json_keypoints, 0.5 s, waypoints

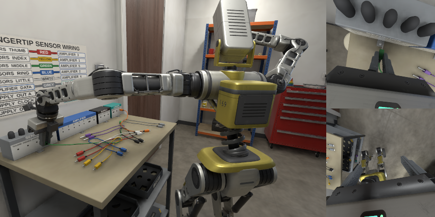R 290 -180 352, 0 0 -100, 0 -100 0, 110. L 107 777 52, 17 27 -95, 84 -54 0, 12. Base. Camera -596 425 388, 94 -20 -27, -20 -98 4
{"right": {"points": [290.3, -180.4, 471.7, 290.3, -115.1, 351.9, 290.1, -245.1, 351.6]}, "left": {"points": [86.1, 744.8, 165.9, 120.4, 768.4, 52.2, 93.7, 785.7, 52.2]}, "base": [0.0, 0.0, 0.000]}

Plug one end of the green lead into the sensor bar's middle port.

{"right": {"points": [290.3, -180.3, 471.7, 290.3, -115.0, 351.9, 290.1, -245.0, 351.6]}, "left": {"points": [85.6, 753.8, 163.2, 117.7, 784.5, 51.3, 100.9, 795.4, 51.3]}, "base": [0.1, 0.1, 0.000]}
